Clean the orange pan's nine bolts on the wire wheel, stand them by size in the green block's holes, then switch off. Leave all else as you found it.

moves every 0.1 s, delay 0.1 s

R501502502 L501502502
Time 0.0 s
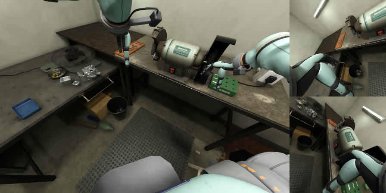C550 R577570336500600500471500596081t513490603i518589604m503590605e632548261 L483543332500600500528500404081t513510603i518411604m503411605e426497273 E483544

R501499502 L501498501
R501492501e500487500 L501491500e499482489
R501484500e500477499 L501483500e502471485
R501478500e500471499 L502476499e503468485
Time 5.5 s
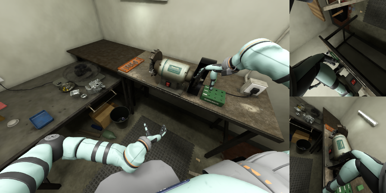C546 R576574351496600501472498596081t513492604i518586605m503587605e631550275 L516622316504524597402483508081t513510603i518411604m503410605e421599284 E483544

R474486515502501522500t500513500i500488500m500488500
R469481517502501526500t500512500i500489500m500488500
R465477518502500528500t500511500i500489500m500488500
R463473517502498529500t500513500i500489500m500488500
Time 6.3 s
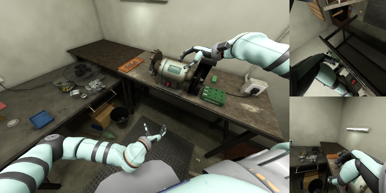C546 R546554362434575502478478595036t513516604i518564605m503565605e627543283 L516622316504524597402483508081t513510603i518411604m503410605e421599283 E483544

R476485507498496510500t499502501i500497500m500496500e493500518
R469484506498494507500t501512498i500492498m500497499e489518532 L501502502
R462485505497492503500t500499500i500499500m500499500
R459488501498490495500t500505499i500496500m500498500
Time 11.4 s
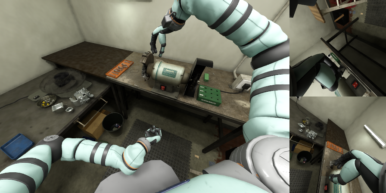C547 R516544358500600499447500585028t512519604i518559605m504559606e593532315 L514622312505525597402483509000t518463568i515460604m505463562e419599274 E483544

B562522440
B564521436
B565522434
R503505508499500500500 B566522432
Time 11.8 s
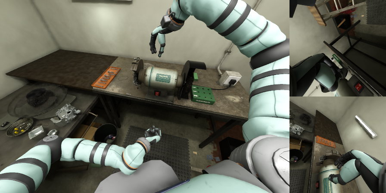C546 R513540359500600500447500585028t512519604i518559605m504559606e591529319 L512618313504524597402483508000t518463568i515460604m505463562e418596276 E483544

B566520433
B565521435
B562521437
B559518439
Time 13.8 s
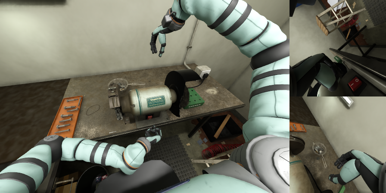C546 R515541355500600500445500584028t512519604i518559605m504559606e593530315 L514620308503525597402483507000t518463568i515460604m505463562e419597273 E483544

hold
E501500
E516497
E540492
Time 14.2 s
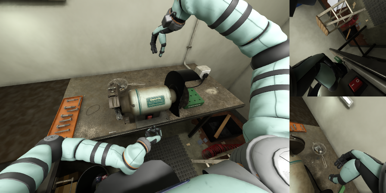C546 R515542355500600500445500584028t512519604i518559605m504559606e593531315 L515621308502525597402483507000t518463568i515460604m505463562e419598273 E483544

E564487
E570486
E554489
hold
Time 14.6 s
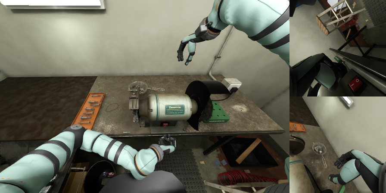C545 R544545350500600500466500594028t512519604i518559605m504559606e611534293 L534623305524525594406483529000t518463568i515460604m505463562e433601292 E498541

hold
hold
hold
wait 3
B505504496
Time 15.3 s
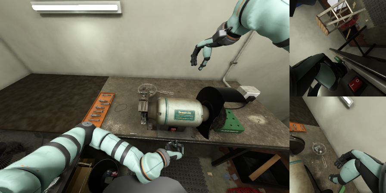C544 R557546344500600500476500597028t512519604i518559605m504559606e617535281 L541624301534525591409483539000t518463568i515460604m505463562e440601299 E502540

B514511488
B521517482
B520516484
B511510491
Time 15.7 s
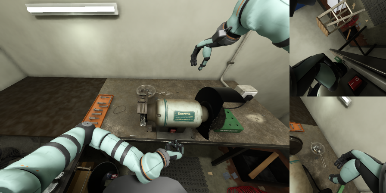C543 R553545345499600500476499597028t512519604i518559605m504559606e612534284 L537623302535524591410482539000t518463568i515460604m505463562e434601302 E502540

hold
hold
hold
hold
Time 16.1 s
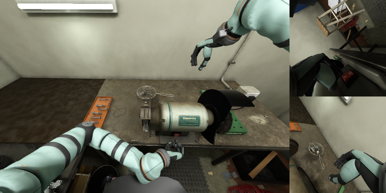C543 R554545344500600500475500597028t512519604i518559605m504559606e615534281 L538623301534525591409483538000t518463568i515460604m505463562e437601298 E502540

hold
hold
hold
hold
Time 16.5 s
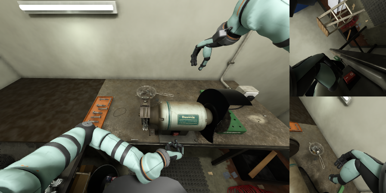C543 R555543341500600500475500597028t512519604i518559605m504559606e616532278 L540622297534525591409483538000t518463568i515460604m505463562e439599295 E502540

L502502504500499500500
L503503509500498500500
L503502512500498500500
L503501512
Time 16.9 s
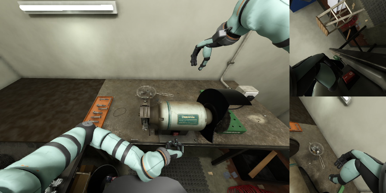C543 R555543341500600500475500597028t512519604i518559605m504559606e616532279 L541622299532525591409483537000t518463568i515460604m505463562e439599295 E502540

L502500512500499500500
L501500510
L500500508
R500501499 L500500509
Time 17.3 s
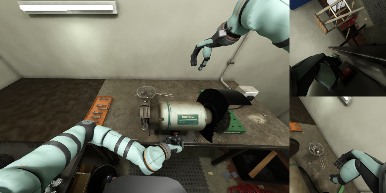C543 R555543341500600500475500597028t512519604i518559605m504559606e616532279 L542622304531525592408483536000t518463568i515460604m505463562e439597297 E502540

hold
hold
L500503501
L500504496
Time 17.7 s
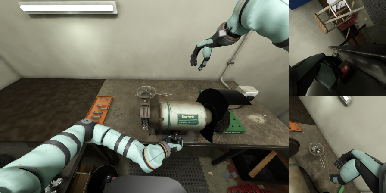C543 R555543341500600500475500597028t512519604i518559605m504559606e616532279 L542621305532525592408483536000t518463568i515460604m505463562e439597298 E502540

L500506486
L500506477e505508495
L499505473e506509493
L499505474e505511492
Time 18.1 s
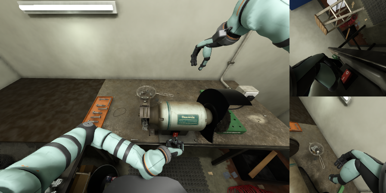C543 R555543341500600500475500597028t512519604i518559605m504559606e616532278 L541623300531525592408483536000t518463568i515460605m505463562e440600295 E502540

L500505480
L500504488
L500502494
hold
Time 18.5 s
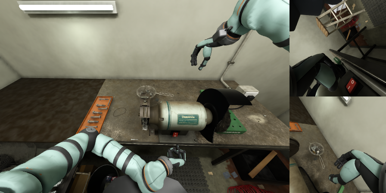C543 R555543341500600500475500597028t512519604i518559605m504559606e616532278 L541624291531525592408483536000t518463568i515460605m505463562e441605291 E502540

hold
hold
hold
hold
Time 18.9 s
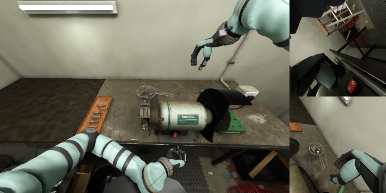C543 R555543341500600500475500597028t512519604i518559605m504559606e616532278 L541624291531525592408483536000t518463568i515460605m505463562e442605291 E502540

L499501498
L498501497
hold
hold
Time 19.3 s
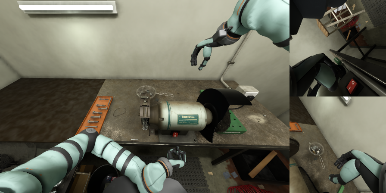C543 R555543341500600500475500597028t512519604i518559605m504559606e616532278 L541624290531525592408483536000t518463568i515460605m505463562e441605291 E502540

hold
hold
hold
hold
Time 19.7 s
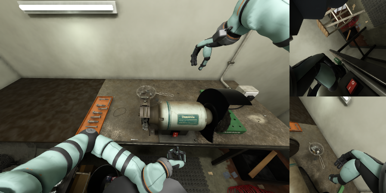C543 R555543341500600500475500597028t512519604i518559605m504559606e616532278 L541624290531525592408483536000t518463568i515460605m505463562e441605291 E502540

hold
hold
hold
hold
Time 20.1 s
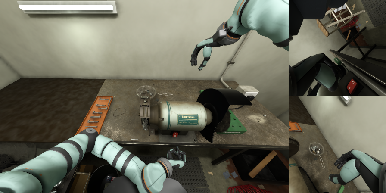C543 R555543341500600500475500597028t512519604i518559605m504559606e616532278 L541624290531525592408483536000t518463568i515460605m505463562e441605291 E502540

hold
Lt499500507i499491502m500500504
Lt498508526i498475504m499498519
Lt496530536i499461502m498479537
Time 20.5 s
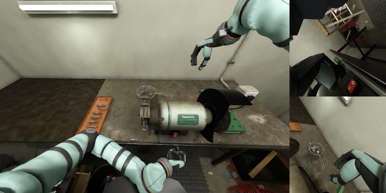C543 R555543341500600500475500597028t512519604i518559605m504559606e616532278 L541624290531525592408483536000t518463569i514459605m505463563e441605291 E502540

Lt496545528i503458498m498452538
Lt497541512i503476497m499450524
Lt499523500i502485496
Lt499510498i502493498m500485499
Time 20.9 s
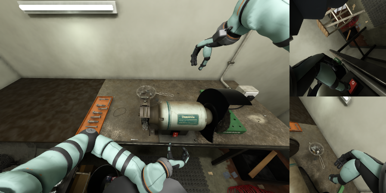C543 R555543341500600500475500597028t512519604i518559605m504559606e616532278 L541624290531525592408483536067t513501605i515418606m503426606e441605291 E502540

hold
hold
hold
hold
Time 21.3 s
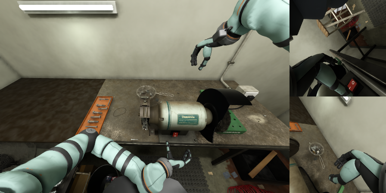C543 R555543341500600500475500597028t512519604i518559605m504559606e616532278 L541624290531525592408483536081t512511603i517411604m503411605e441605291 E502540

hold
hold
hold
hold
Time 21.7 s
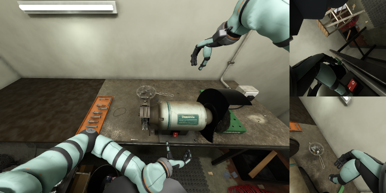C543 R555543341500600500475500597028t512519604i518559605m504559606e616532278 L541624290531525592408483536081t512511603i517411604m503411605e441605291 E502540

hold
hold
hold
hold
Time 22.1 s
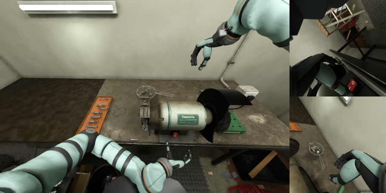C543 R555543341500600500475500597028t512519604i518559605m504559606e616532278 L541624290531525592408483536081t512511603i517411604m503411605e441605291 E502540

hold
hold
hold
hold
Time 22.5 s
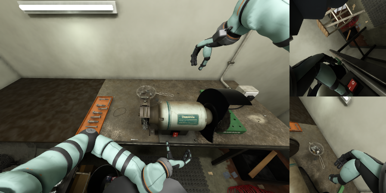C543 R555543341500600500475500597028t512519604i518559605m504559606e616532278 L541624290531525592408483536081t512511603i517411604m503411605e441605291 E502540

hold
hold
hold
hold
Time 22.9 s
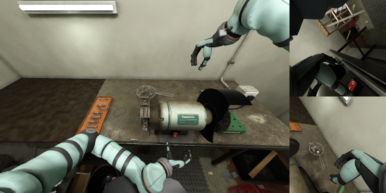C543 R555543341500600500475500597028t512519604i518559605m504559606e616532278 L541624290531525592408483536081t512511603i517411604m503411605e441605291 E502540

hold
hold
hold
L495500498500503499500t500495501i500505501m500506500
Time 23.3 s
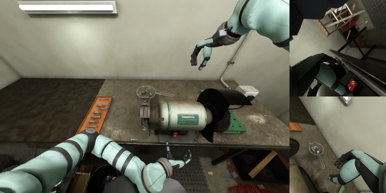C543 R555543341500600500475500597028t512519604i518559605m504559606e616532278 L541624290531525592408483536081t512511603i517411604m503411605e441605291 E502540

L488499497499506498500t500490501i500510501m500512500
L478497495498511496500t500487501i500512501m500513500
L467494493497515494500t500487500i500512500m500513500
L457493493494516491500t500488500i501511500m500512500e439465507
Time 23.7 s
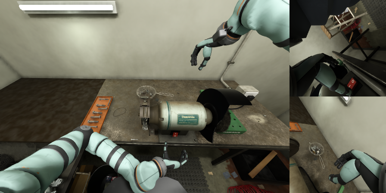C543 R555543341499600500475500597028t512519604i518559605m504559606e616532278 L536623289541525588412486545069t512502604i517420605m503421605e433601293 E502540

L450492494492516488500t500488500i501511500m500512500e428466492
L447493497490512486500t500486500i500512500m500512500e421477470
L446495500488507485500t500488500i500512500m500511500e423493445
L452498503486501487500t501491499i500506499m500502500e437504432
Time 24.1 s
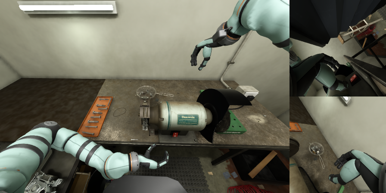C543 R555543341499600500475500597028t512519604i518559605m504559606e616532278 L516619286562526574423507563041t512487605i518434606m503435605e403590288 E502540

L458501508486495490500t500501500i500502500m500501500e456507433
L466501513485488493500t500498500i500502500m500502500e471500451
L472500516484483494500t501487497i499510498m500506499e481492473
L474495515483481494500t500499500i500502500m500501500
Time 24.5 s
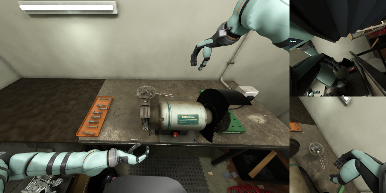C543 R555543341500600500475500597028t512519604i518559605m504559606e617532279 L498618290562532572422532553029t513482604i518440605m503440605e383593262 E502540

L475492513483481495500t501493499i500505499m500503500
L476496516483481495500t500505501i500496501m500499500
L476504522483481495500
L476509527484481495500
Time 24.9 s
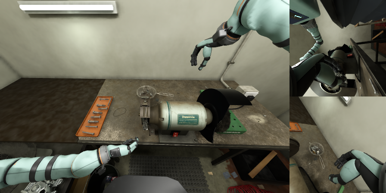C543 R555543341500600500475500597028t512519604i518559605m504559606e616532279 L486615297544548576415548519018t513475604i518446605m503443605e378588256 E502540

L476511531484480496500
L475509531483480495500
L475506529483481495500e496482509
L474502527483481495500e496478511
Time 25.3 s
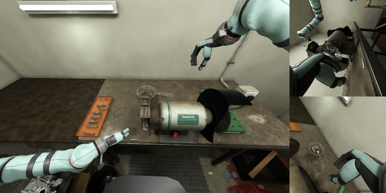C543 R555543341500600500475500597028t512519604i518559605m504559606e616532279 L475619310526565571418554481024t513479604i517442605m503442605e376586255 E502540

L472499525484480496500e494476509
L469498521484480496500e493474505
L466497518485480495500e492470502
L463496516485480495500e492468499
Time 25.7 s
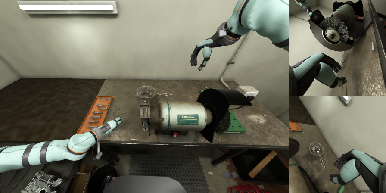C543 R555543341500600500475500597028t512519604i518559605m504559606e616532279 L462620320512580558433550445024t513479604i517442605m503442605e374578258 E502540

L461496514485479496500e492466498
L460496514485479496500
L460496514485479496500
L460496514486479496500
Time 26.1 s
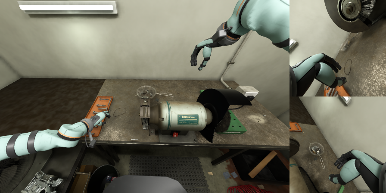C543 R555543341500600500475500597028t512519604i518559605m504559606e616532279 L444618327503591540458538417024t513479604i517442605m503442605e371565257 E502540

L460497514486479496500
L463500512486481496500
L467502510488483497500
L476505507491487498500
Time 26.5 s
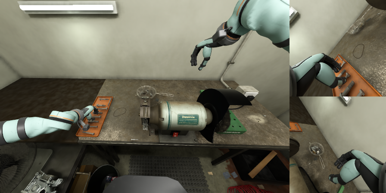C543 R555543341500600500475500597028t512519604i518559605m504559606e617532279 L427617332501598520488520403024t513479604i517442605m503442605e370556256 E502540

L486507503494492499500
L494507498497496499500
L499504496
L501502496
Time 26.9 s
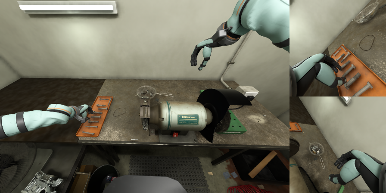C543 R555543341500600500475500597028t512519604i518559605m504559606e617532279 L419619334501600510502510400024t513479604i517442605m503442605e370554256 E502540

hold
hold
hold
hold
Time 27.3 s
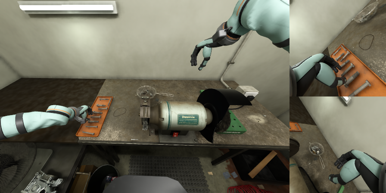C543 R555543341500600500475500597028t512519604i518559605m504559606e617532279 L419620333501600510502510401024t513479604i517442605m503442605e370554256 E502540

hold
hold
hold
hold
